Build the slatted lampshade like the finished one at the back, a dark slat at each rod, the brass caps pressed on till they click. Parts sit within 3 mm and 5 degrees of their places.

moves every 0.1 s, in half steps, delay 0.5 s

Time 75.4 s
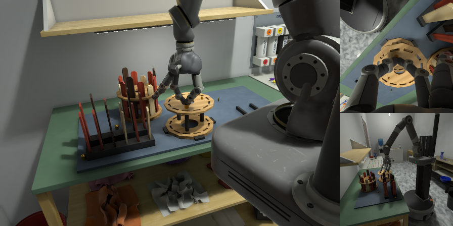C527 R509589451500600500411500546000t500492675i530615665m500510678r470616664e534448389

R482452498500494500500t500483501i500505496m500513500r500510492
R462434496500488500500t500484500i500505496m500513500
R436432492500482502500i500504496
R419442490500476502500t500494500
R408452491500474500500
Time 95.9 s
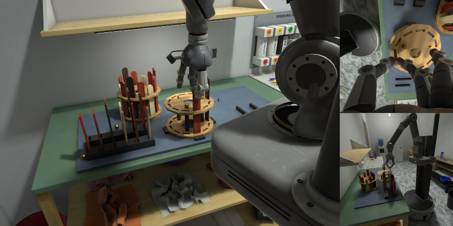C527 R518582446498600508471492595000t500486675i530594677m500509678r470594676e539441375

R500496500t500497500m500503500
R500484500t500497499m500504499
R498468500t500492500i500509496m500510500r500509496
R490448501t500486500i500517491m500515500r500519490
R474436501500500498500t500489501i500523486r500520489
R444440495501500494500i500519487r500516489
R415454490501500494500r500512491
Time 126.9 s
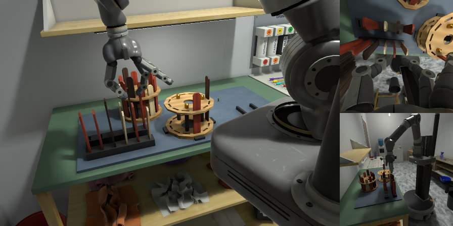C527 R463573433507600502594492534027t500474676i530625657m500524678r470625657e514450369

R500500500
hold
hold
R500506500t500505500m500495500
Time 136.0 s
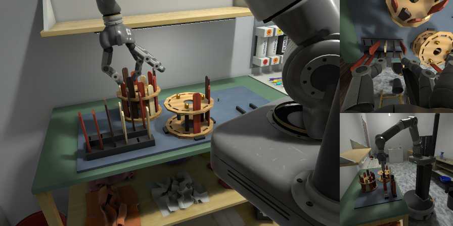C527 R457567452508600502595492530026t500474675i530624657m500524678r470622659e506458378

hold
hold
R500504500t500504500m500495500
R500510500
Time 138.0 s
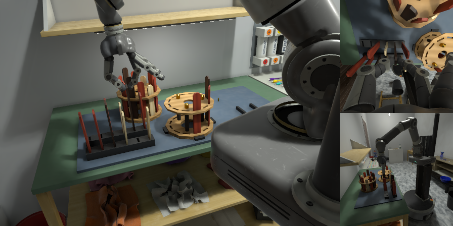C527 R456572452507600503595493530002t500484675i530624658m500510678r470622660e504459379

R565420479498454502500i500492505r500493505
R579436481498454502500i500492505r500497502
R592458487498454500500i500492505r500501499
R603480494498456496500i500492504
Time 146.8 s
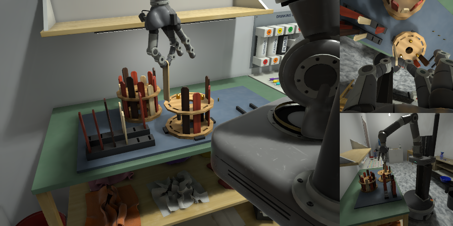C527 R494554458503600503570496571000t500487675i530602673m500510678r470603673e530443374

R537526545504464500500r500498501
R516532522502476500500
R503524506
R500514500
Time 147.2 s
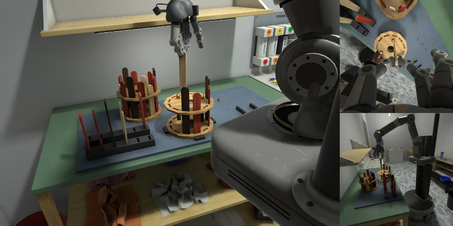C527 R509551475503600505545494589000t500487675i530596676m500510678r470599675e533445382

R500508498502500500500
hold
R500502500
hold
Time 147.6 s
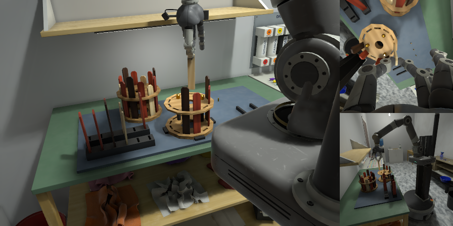C527 R516557483501600507522493597000t500487675i530595676m500510678r470597676e534448390

hold
hold
R500506500
R502514500
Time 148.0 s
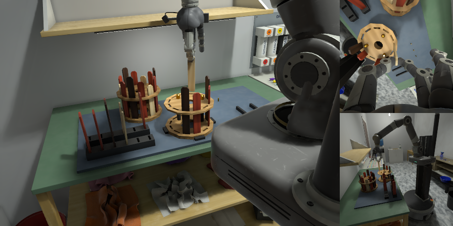C527 R516558483501600508522492597000t500487675i530595676m500510678r470597676e534448390

R502520500
R500526500
R498540500
R498556498500500498500
R498570498
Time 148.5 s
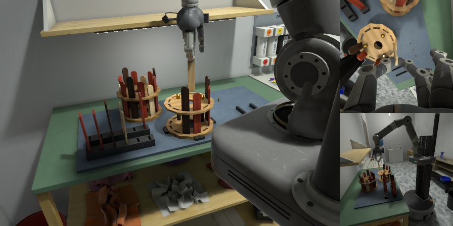C527 R516559483501600508522492597000t500487675i530595676m500510678r470597676e534448390

R498574498502500498500
R500566500
R500552500
R500536500
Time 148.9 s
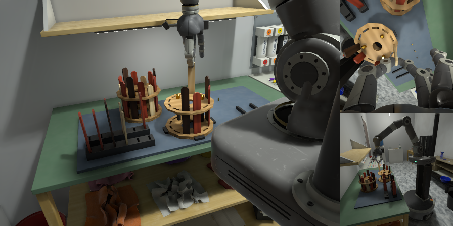C527 R516566484501600508522492597000t500487675i530595676m500510678r470597676e532450393

R500524500
R500516498
R500512498
hold
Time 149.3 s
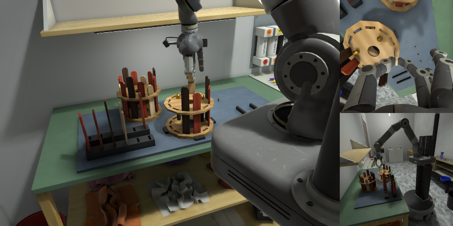C527 R516581483503600508522491597000t500487675i530595676m500510678r470597676e528455398

hold
hold
Rt500509496m500485493r500499500
Rt500503499m500495498
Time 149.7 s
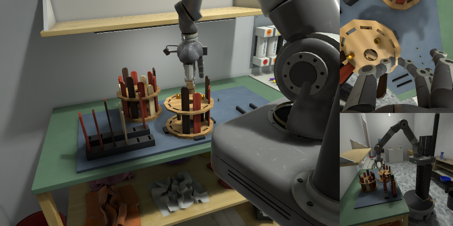C527 R516588483503600508522491597000t500487675i530595676m500510678r470597676e527457401

R500498500t500499500m500501500r500501500
R500494500t500498500m500502500r500501500
R500484500t500497500m500503500
R498470500500502500500t500496500m500503500
R493452495500512500500t500489500i500514493m500510500r500513492
R481438490500524500500i500520489r500520487
R456438477498538500500i500522486r500520487
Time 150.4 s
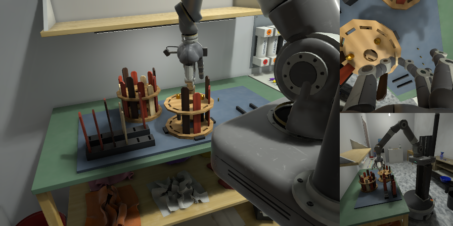C527 R516588483503600509522491597002t500486675i530595676m500512678r470596676e527457401

R434446464498546500500i500515489r500515489
R417458456498546500500i500510492r500510493
R411468451498542500500i500506495r500506495
R409478449500540500500i500504497r500504497
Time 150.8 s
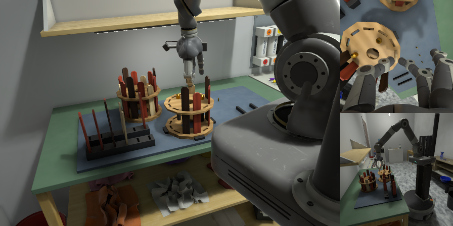C527 R515582483503600509526491596011t500482676i530598675m500516678r470599675e528455398

R409486449500540502500
R407496449498540502500i500501499
R409506451498542500500
R419522456500546500500
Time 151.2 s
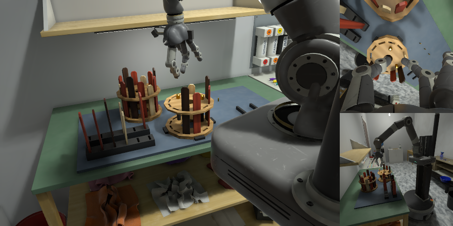C527 R502569475505600507556492583025t500474676i530620661m500523678r470621660e523452388

R434534462502546502500i500503497
R460540477500534502500
R485538490500518502500
R496526500500508502500
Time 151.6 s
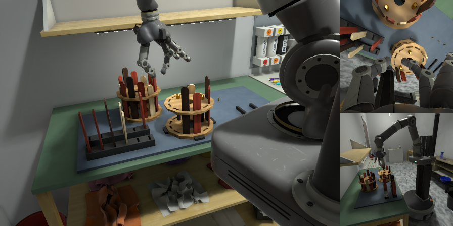C527 R482566464506600505579493561026t500474676i530625657m500523678r470625657e515452381

R500514500
R502506500
R502504500
hold
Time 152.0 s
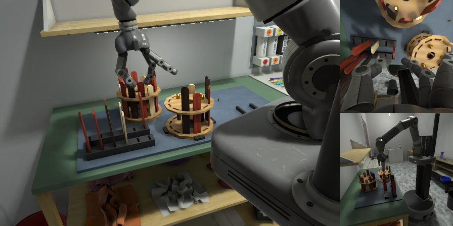C527 R467572455507600503594493533026t500474676i530622660m500523678r470625657e505458377

hold
hold
R500506500t500504500i500503497m500495500
R500512500
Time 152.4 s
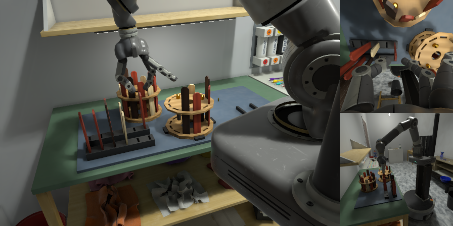C527 R467577455506600502595493530026t500474676i530622659m500523678r470625657e504459378

R500518500t500504500m500495500
R500520500t500504500i500503497m500495500
R500518500t500504500m500495500
R500514500t500504501m500495500
R500508500t500504501m500495500
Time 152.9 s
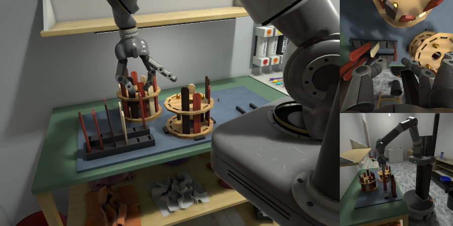C527 R467577455506600502595493530025t500474675i530622659m500523678r470625657e503459378

R500504500t500504500m500495500
R500502500t500506500m500494500
R500498500t500506500m500495500
R500486500t500502499m500496498
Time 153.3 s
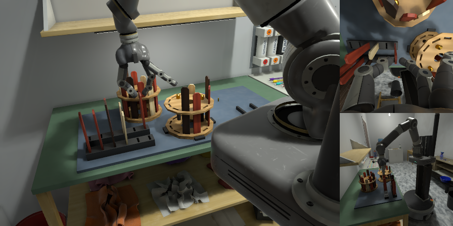C527 R467581455506600502595493530013t500479675i530621660m500516678r470625657e502461379

R500472500t500506497i500501499m500488494r500497502
R502452500500498500500t500511494i500497502m500481490r500493506
R506436503500496500500t500513494i500494505m500480490r500492506
R519424508500490500500t500513494i500493505m500479490r500492506
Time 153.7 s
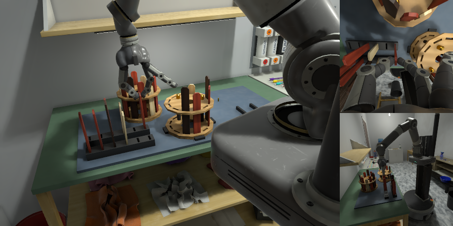C527 R467583455506600502595493530004t500484676i530621660m500511679r470625657e501461380

R536418516500482500500i500495503r500492506
R553420524500478500500i500496503r500492505
R567426530500476500500i500493504r500492505
R577436533498476500500i500493504r500492505
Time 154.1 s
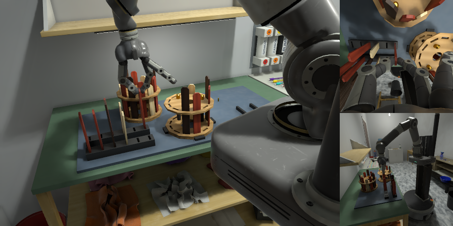C527 R467577455506600503595493530001t500485676i530618662m500509678r470621660e504459378

R583446534498476500500i500496502r500492505
R588454537500478500500i500495503r500492505
R591458535500480498500i500495503r500492504
R593464535500480498500
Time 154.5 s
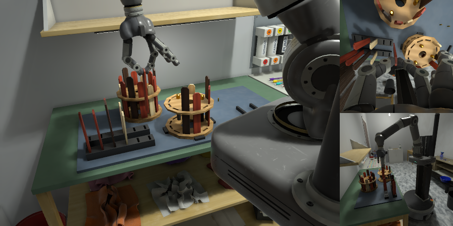C527 R474559459505600504591494542000t500486675i530610668m500509678r470612667e514451376

R594470537500482498500
R594482535500484498500i500499500r500497501
R591496533500486498500
R572522525500490498500
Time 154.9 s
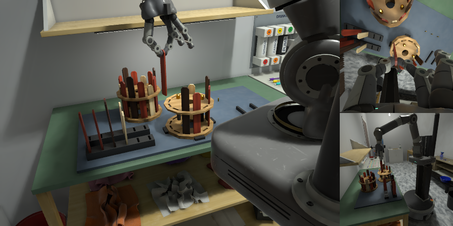C527 R492546467504600505581494558000t500486675i530604672m500509678r470602673e526446377

R548546516500492498500i500497501e492508517
R523550509e486510514
R506544503
R502528500i500498501
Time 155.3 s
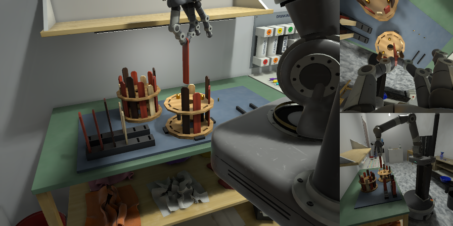C527 R513540475504600506572493569000t500486675i530599675m500509678r470596676e534444379

R500516498
R498508500
hold
R500502500
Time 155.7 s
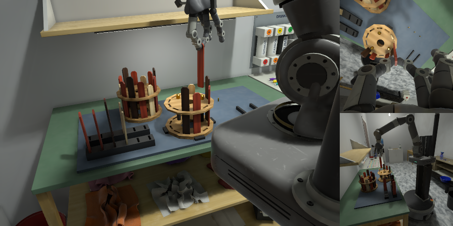C527 R525548479504600505567493573000t500486675i530597675m500509678r470594676e534445383

hold
hold
hold
R500506498
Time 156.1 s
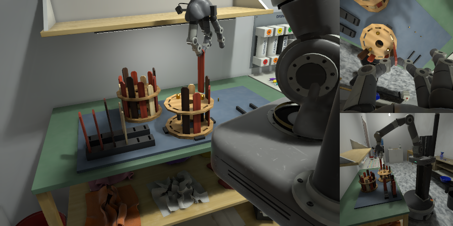C527 R525552479505600506568493573000t500486675i530595676m500509678r470594676e533446384

R500514498
R500522500
R500528500
R500540500
R500554500
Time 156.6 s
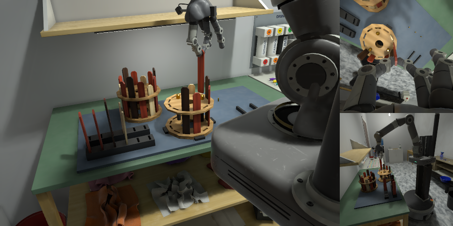C527 R525552479505600506568493573000t500486675i530595676m500509678r470594676e533446384

R500568502
R500574502
R500566500500500500500
R500552498
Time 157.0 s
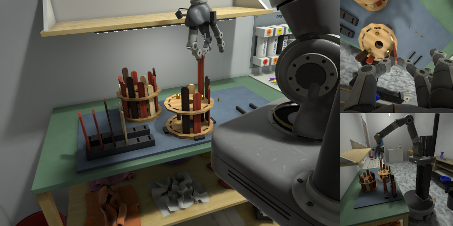C527 R525557479505600506568493573000t500486675i530595676m500509678r470594676e531447385

R500536498
R500524500
R500516500
R500512500
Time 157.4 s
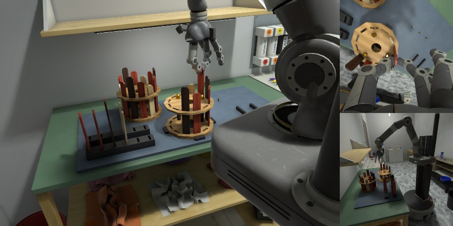C527 R525572479505600505568493573000t500486675i530595676m500509678r470594676e528451391

hold
hold
hold
Rt500506498m500489496
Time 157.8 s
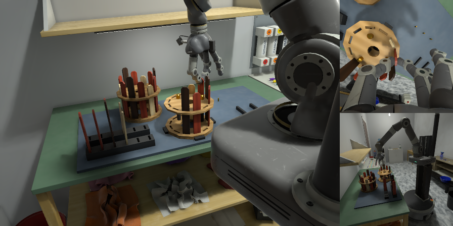C527 R525581479505600505568493573000t500486675i530595676m500509678r470594676e525454395

R500500500t500499500m500499500
R500498500t500498500m500501500
R500496500t500497500m500503500
R500486500t500497499m500504499
R500470500t500492500i500508496m500510500r500509496
R493454495500502500500t500491500i500517491m500512500r500517491
R477444491500504500500t500493500i500519489m500509500r500517491
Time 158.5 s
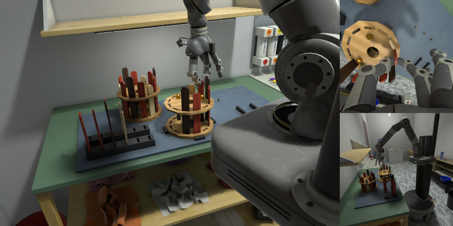C527 R525582479505600505568493573001t500485676i530595676m500510678r470594676e525454395

R448446482498508500500i500516489r500516489
R423456473498512500500i500513490r500514489
R407470467498516498500i500510492r500511491
R401478466500516500500i500507494
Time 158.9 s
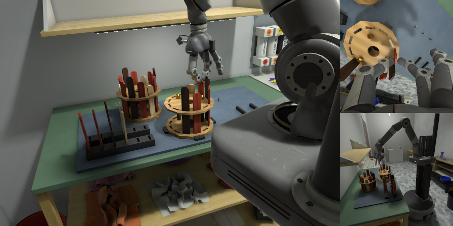C527 R525579479505600505568493573010t500481675i530596676m500515678r470596676e526453394

R402486464500516500500r500504497
R402488464498516500500
R400492464498516500500i500501499
R400496464500516502500
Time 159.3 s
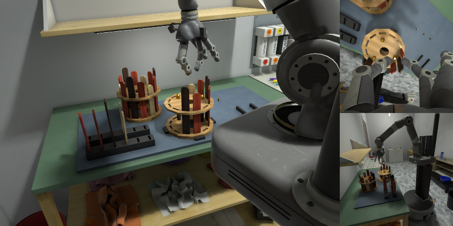C527 R515567475505600505572493569025t500474675i530617663m500523678r470617663e525450386

R402500464500516502500
R404502462500516500500
R400504464500516500500
R400508464500516502500
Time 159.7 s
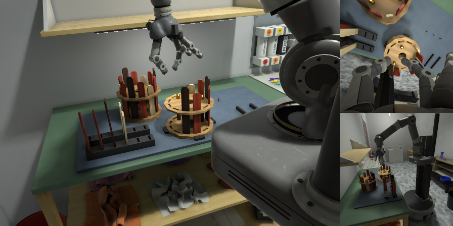C527 R492563467506600504581493559026t500474675i530624657m500523678r470625657e518451380

R404514464500516502500
R404520464502516502500
R411530467502514502500
R425538471500512500500
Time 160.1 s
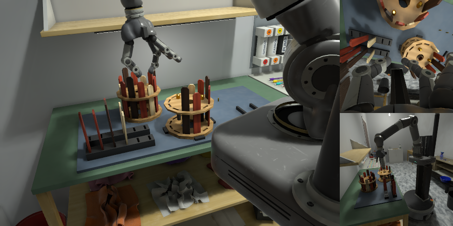C527 R470563458507600503587493548026t500474675i530624657m500523678r470625657e509455376

R454542482500508500500
R483540494
R498526498
R502514500
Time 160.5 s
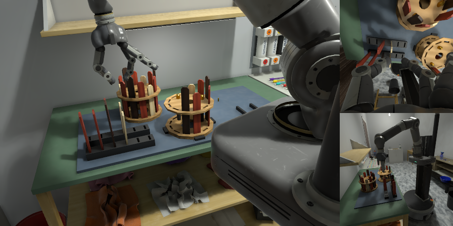C527 R448566450507600503593493536026t500474675i530624657m500523678r470625657e498462374

R500506502500500502500
R500504500
hold
hold
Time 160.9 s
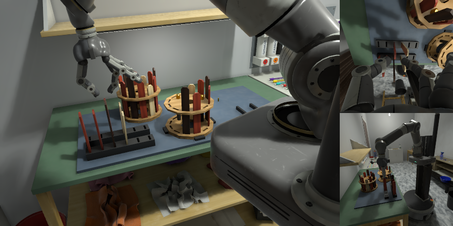C527 R437575446508600503595492530026t500474675i530624657m500523678r470625657e491470373

hold
hold
R500504500t500504500m500496500
R500510500
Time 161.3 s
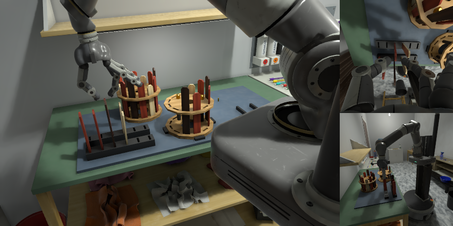C527 R437577446507600502595493530026t500474675i530624657m500523678r470625657e490470374

R500518502m500496500
R500520502t500504500m500496500
R500518500m500496500
R500514500t500504500m500496500
R500510500t500504500m500495500
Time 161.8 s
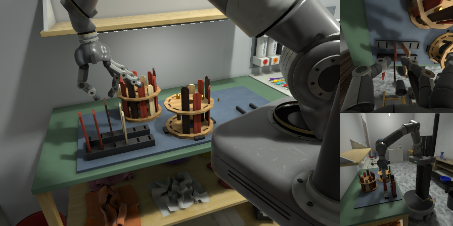C527 R437578446506600502595493530023t500475675i530624657m500522678r470625657e490470374

R500506500m500496500
Rt500504500m500495500
R502498500m500495500
R502486500t500504500m500495500
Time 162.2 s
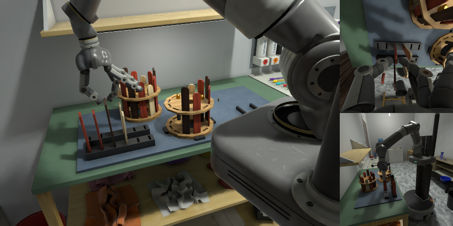C527 R436582446507600502595493530014t500480675i530624657m500517678r470625657e489472374

R500470500t500499500m500499499
R500444500t500504498i500498502m500492496r500498501
R502420498500498500500t500509496i500494505m500485493r500495505
R504406498500492500500t500513495i500493506m500481491r500493506
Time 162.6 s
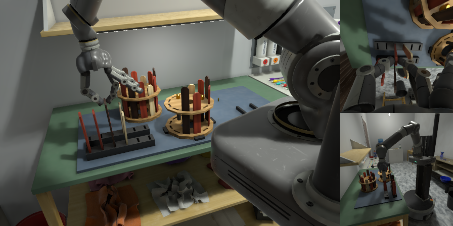C527 R436583446507600502595493530005t500484675i530624657m500512678r470625657e489472375

R510400497498486500500t500512495i500492506r500492506
R521400496496476502500i500492506r500492506e539460491
R532406498496464504500i500492506r500492506
R547422497496456502500i500492505r500492505
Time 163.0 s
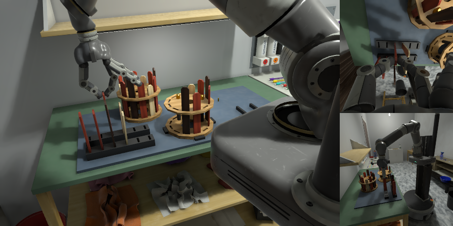C527 R437574446506600502595493530002t500484675i530624658m500510677r470623658e491470374

R558440501496452502500i500492505r500492505
R568460506496448502500i500492505r500492505
R573474511496448500500i500492505r500492505
R579484515496448500500i500492504r500492504
